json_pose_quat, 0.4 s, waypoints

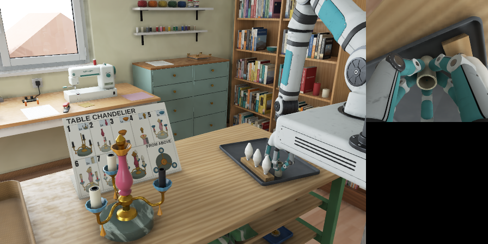R 420 -107 50, 0 0 -100, 100 6 0, 22, tips 0 -19 145, 18 -6 146, 11 16 146, -11 16 146, -19 -7 146. Base. Camera -332 748 628, 82 -46 -34, -49 -87 -1
{"arm": {"position": [0.420, -0.107, 0.050], "rotation": [0.000, -0.686, -0.728, -0.002], "gripper": 0.022, "thumb": [0.000, -0.019, 0.145], "index": [0.018, -0.006, 0.146], "middle": [0.011, 0.016, 0.146], "ring": [-0.011, 0.016, 0.146], "little": [-0.019, -0.007, 0.146]}, "base": [0.000, 0.000, 0.000]}

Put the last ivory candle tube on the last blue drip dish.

{"arm": {"position": [0.420, -0.107, 0.066], "rotation": [0.003, -0.686, -0.727, -0.003], "gripper": 0.008, "thumb": [0.000, -0.010, 0.141], "index": [0.004, -0.001, 0.138], "middle": [0.003, 0.004, 0.138], "ring": [-0.003, 0.004, 0.138], "little": [-0.005, -0.001, 0.138]}}
